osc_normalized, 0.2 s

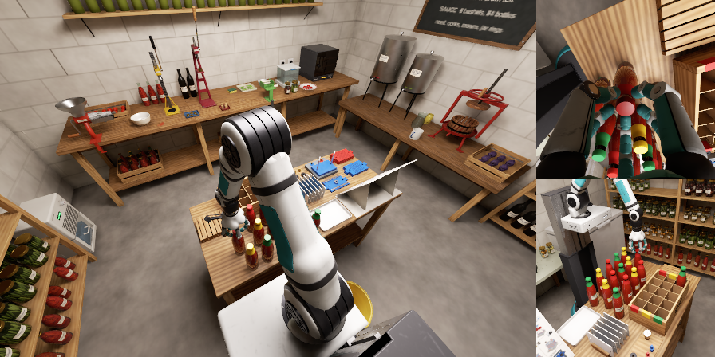R 479 64 213, 0 0 -100, 30 -95 0, 37, tips 0 -26 147, 26 -8 147, 16 21 147, -15 21 146, -25 -8 147. Base. Camera 14 149 1010, 61 -33 -72, -47 -88 0

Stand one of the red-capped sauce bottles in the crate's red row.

[-0.002, -0.002, -0.020, 0.000, 0.000, 0.000, 0.65, 0.000, 0.016, 0.000, -0.009, 0.003, 0.000, -0.006, -0.009, 0.000, 0.003, -0.006, 0.000, 0.009, 0.003, 0.000, 0.000, 0.000, 0.000]
